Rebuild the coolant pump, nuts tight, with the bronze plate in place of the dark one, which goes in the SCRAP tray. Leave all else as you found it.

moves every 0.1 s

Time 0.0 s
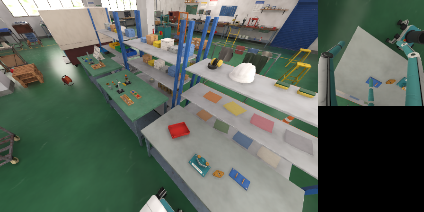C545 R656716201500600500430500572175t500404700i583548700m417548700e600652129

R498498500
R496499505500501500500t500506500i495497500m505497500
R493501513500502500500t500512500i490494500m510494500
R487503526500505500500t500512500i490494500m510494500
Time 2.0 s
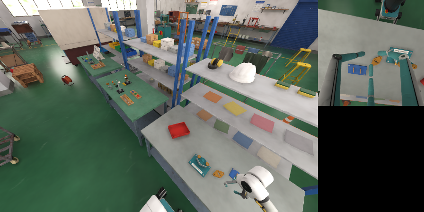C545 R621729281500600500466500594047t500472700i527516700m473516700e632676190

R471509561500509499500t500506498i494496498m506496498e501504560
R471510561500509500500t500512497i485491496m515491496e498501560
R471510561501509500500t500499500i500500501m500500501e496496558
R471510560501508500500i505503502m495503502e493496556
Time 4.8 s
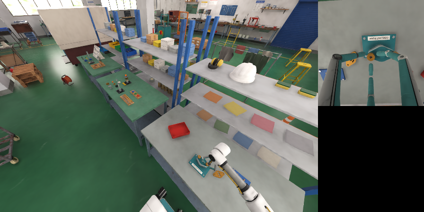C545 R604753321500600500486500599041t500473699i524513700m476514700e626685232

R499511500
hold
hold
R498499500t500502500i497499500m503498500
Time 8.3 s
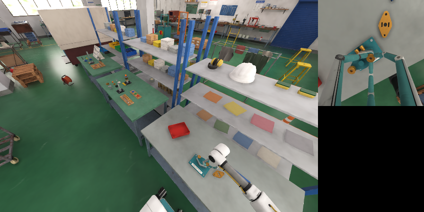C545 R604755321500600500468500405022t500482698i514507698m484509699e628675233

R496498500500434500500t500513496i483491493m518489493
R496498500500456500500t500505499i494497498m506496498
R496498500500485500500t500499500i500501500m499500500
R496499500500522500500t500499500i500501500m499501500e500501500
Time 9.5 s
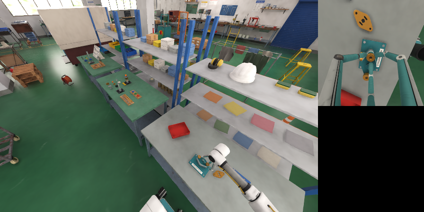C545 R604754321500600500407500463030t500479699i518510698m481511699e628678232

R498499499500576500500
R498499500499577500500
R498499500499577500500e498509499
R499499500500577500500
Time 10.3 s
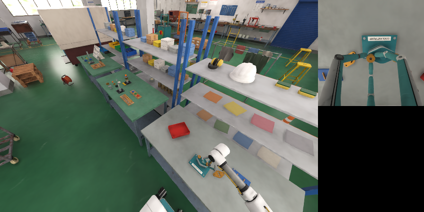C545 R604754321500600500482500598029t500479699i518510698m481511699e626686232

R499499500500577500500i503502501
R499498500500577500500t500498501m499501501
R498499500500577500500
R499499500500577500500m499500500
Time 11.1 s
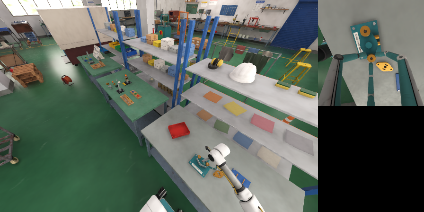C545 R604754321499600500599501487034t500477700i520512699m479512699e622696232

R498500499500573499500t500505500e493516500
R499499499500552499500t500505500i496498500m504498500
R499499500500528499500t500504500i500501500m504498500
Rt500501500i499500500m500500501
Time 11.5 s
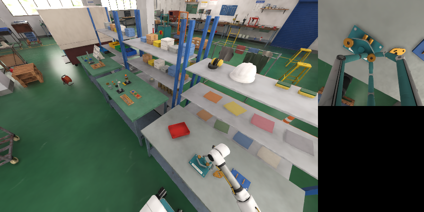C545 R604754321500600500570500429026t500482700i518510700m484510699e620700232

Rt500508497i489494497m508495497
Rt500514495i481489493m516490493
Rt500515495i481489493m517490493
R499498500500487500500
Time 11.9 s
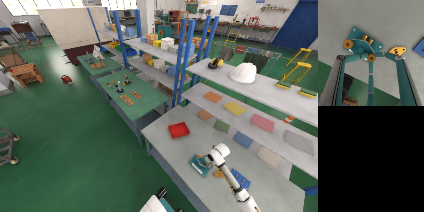C545 R604754321500600500569500428022t500484699i517509699m485509699e620700232

R499498500500463500500
R499498500500442500500
R498498500500429500500m518492493
R498498500500425500500e509481498
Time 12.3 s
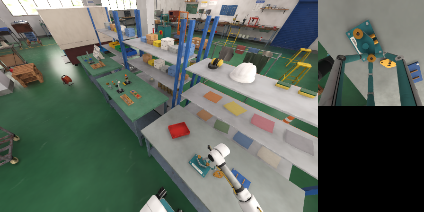C545 R604754321500600500599500483022t500484699i516511699m484508699e622697232

R499498500500423500500i484488493m519493493
R499498500500423500500
R499498500500423500500t500514495i483486493m520492493
R498498501500423500500t500516494i480485491m523491491e506483499
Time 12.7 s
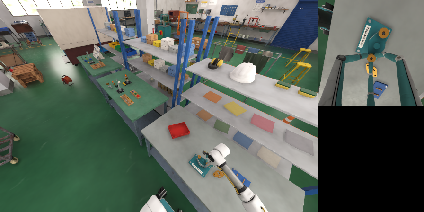C545 R604754321500600500575500566022t500484699i516510699m484508699e624692232

R498498501500423500500t500518493i478484490m525490490
R498498501500423500500t500519493i476483489m527489489
R498498501500423500500i477483489
R497498501500423500500
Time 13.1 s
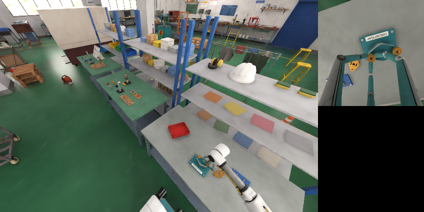C545 R604755321500600500497500600022t500484699i516509699m484508699e625687232

R497498501500423500500
R496498501500423500500e504486500
R496498501500423500500e504486500
R496498500500423500500e504486500
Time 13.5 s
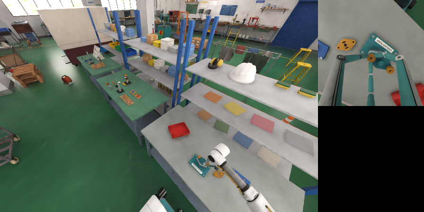C545 R604755321500600500421500561022t500484699i516509699m485508699e626682232

R496498500500423500500
R496498500500423500500
R496498500500423500500
R496498499500423500500m527491489
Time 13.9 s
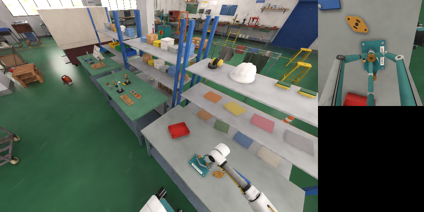C545 R604754321500600500403500477022t500483699i516508699m485508699e627679232

R496498499499423500500e502489500
R497498499500423500500e502489500
R497498499500423500500
R497498498500423500500i475485489m525489490
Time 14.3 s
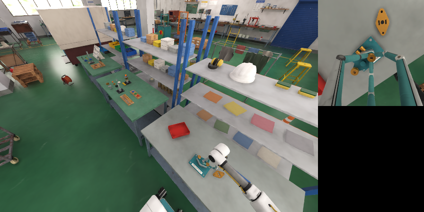C545 R604754321500600500456500410022t500484699i518508699m486509698e628676232

R498498498500423500500
R498498499500438500500t500510497i487493496m512494496
R498498499500465500500t500501500i499500500m500501500
R499498499500502500500t500499500i501500500m499501500
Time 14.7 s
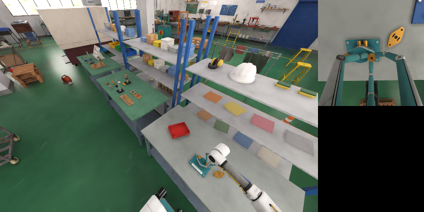C545 R604754321500600500517500402025t500482699i519509699m485509699e628674233

R499498499500537500500t500499500i501500500m499501500e500501500
R499499499500560500500t500498500i501500500m499501500
R498499500500572499500t500498500i502501500m498501500
R498499500500575500500t500497499m498502499
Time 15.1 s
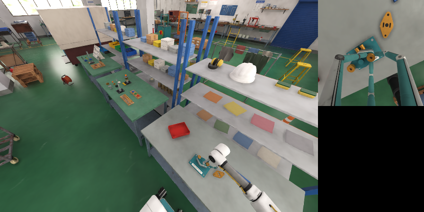C545 R604754321500600500454500411030t500479699i521510700m483511699e628675232

R498499500500576500500
R498499500500576500500t500498500i500501500m498501500e499508499
R499499500499577500500m498500501
R499499500499577500500t500499501i500502500m497500501
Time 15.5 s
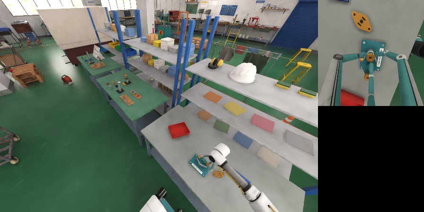C545 R604754321500600500402500479033t500477699i521511700m481512699e628678232

R499499500500577500500
R498499500500577500500t500499500e498510499
R498499500500577500500
R498499500500577500500
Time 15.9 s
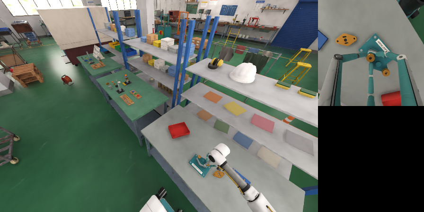C545 R604754321500600500422500563035t500476699i521512700m479512699e627681232

R499499500500576500500
R499499500500576500500e497512499
R498499500499577500500
R498499500499577500500
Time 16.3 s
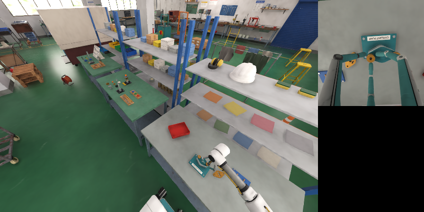C545 R604754321500600500499500600035t500476699i521512700m479512699e626686232

R498499500500577500500e497512499
R499499500500577499500
R499499499500577499500
R499499500500577500500
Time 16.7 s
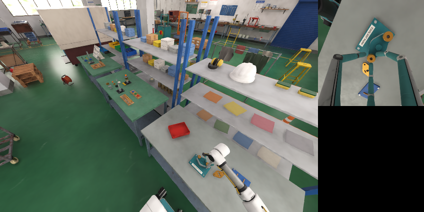C545 R604754321500600500577500564035t500476699i521512700m479512699e625690232

R499499500500576500500e495514499
R498499500500576500500
R498499500500576500500
R498499500500577500500t500504500i495498500m504498500
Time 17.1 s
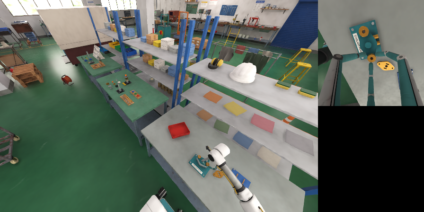C545 R603754321499600500598501481035t500476699i521512700m479512699e622695232

R499499500500577499500e492516500
R499499500500564499500t500504500i495497500
R498499500500540499500t500504501i499500500m503498501
R498499500500518500500t500504500m503498500
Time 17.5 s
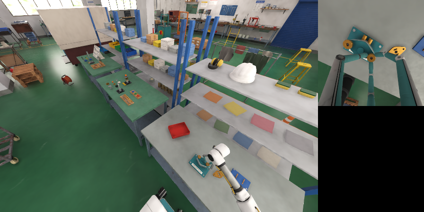C545 R604754321500600500566500425026t500481700i518510700m483510700e620700232

Rt500501500i497499499m501499500
Rt500506498i487493496m508495497
Rt500513495i479488492m517490493
R498499500500496500500t500513495m517490493
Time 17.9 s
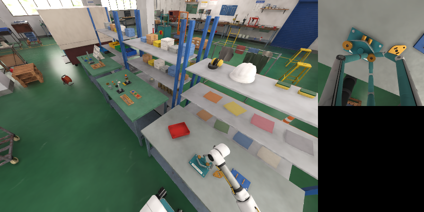C545 R604755321500600500564500423023t500483699i517509699m485509699e620701232

R498498500500475500500m517491493
R498498500500451500500i480489492
R499498499500433500500t500512496i480488492m518491493e510481498
R498498499500425500500i479487492m519491493
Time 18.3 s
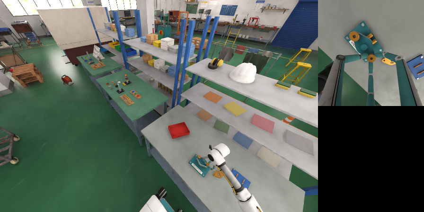C545 R604754321500600500594500467022t500484698i516510699m484508699e621698232

R498498500500423500500
R498498500500423500500t500513495i479486491m520491492
R498498500500423500500m521491492
R498498500500422500500t500514496i478486491m522491492
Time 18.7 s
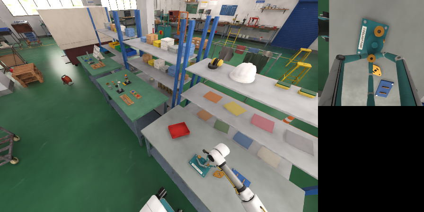C545 R604754321500600500590500543022t500484698i516510699m484508699e624692232

R498498500500422500500t500514496i478485491m523491491e507483498
R498498501500422500500t500516494i476484489m526490489
R498498501500422501500t500517494i475483489m527489489
R498498501500422501500
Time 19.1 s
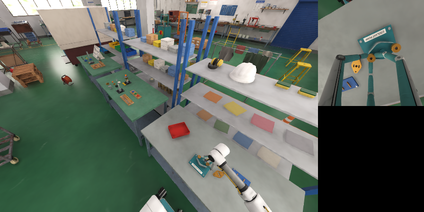C545 R604754321500600500523500597022t500484698i515509699m484508699e625687232

R497498501500422500500
R497498500500422500500m527490489e504486500
R497498500500422500500
R497498500500422500500
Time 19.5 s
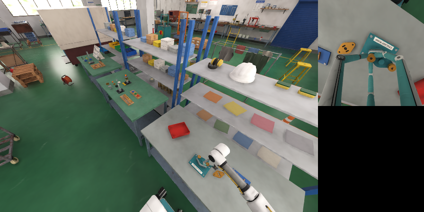C545 R604754321500600500429500571022t500483698i515509699m484508699e626682232

R496498500500423500500
R496498500500423500500
R496498500500422500500e502489501
R496498500500422500500e502488501
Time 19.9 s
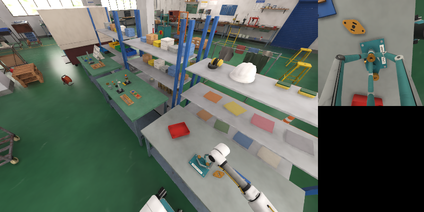C545 R603754321500600500401500490022t500483698i516508699m485508699e627679232

R497498499500422500500e502488501
R497498499500422500500i474485489m527492490
R497498499500422500500
R497498499500422500500
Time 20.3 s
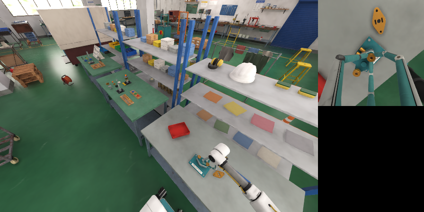C545 R603754321500600500446500416022t500483698i517508699m486509699e628676233

R498498499500422500500
R498498499500427500500t500514496i479489492m519492493e502490499
R498498499500451500500t500505499i492496498m506497498
R498498499500482500500t500499500i500501500m499500500
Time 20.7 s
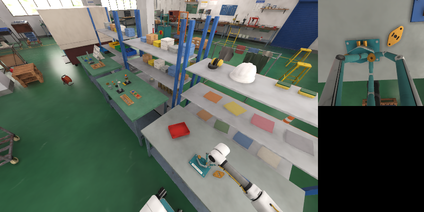C545 R603754321500600500516500401023t500482699i518508700m485509699e628673233

R498498499500521500500t500499500i501500500m499501500
R499498500500550500500t500498500i501500500m499501500
R499499500500567500500t500498500i501501500m498501500
R499499500500574500500t500497500i502502500m497502500
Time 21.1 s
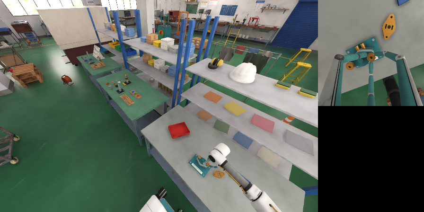C545 R604754321500600500464500407029t500479699i520509700m483510699e628674233

R499499500500576500500e499508499
R499499500500577499500m498501500
R498499499500577499500i500501499m498501500
R498499500500577500500t500499500i500501499
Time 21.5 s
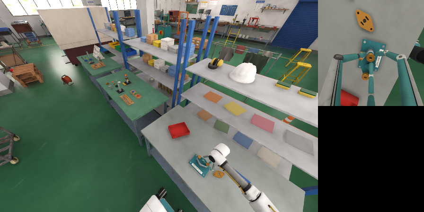C545 R604754321500600500409500459033t500477699i521510700m481512699e628677232

R498499500500576500500i500501500e499508498
R499499500500576500500i500501500m499500500
R499499500500577500500t500499500
R498499500500577500500
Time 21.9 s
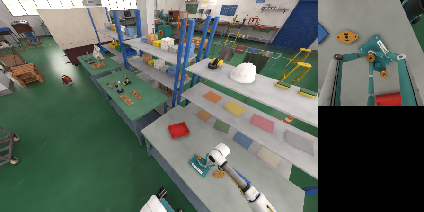C545 R604754321500600500416500554035t500476699i521512699m479512699e627680232

R499499500500577500500
R499499500500577500500e497512500
R499499500500577500500
R498499499500577500500
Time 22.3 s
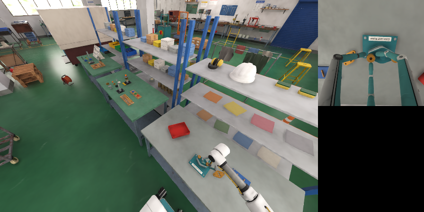C545 R604754321500600500489500599035t500476699i521512699m479512699e626685232

R498499500500576500500e497511499
R499499500500576500500
R499499500500576500500
R499499500500577500500
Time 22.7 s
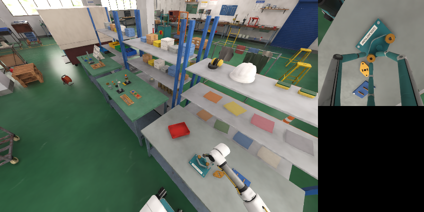C545 R604754321500600500569500572035t500476699i521512699m479512699e625689232

R499499500500577500500e495514499
R499499500500577500500
R498499500500577500500
R498499500500577500500t500501500i498499500m502499500e494515500
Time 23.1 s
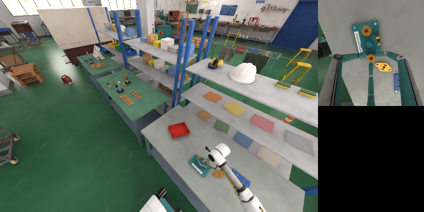C545 R604754321500600500600500491035t500476699i521512699m479512699e623694232

R498499500500577500500t500507500i496498500m504498500
R499499500500572499500t500509500i496498500
R499499500500552499500t500504500i496498500m503498500
Rt500499500i496498500m503498500
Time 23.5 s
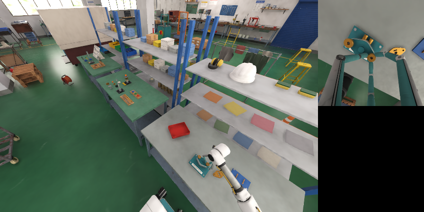C545 R604754321500600500567500426026t500482699i518510700m483510699e621699232

R499499499500511500500i500501500m503498500
Rt500509498i491496497m508495497
Rt500517495i482491493m516490494
Ri481489493m516490493
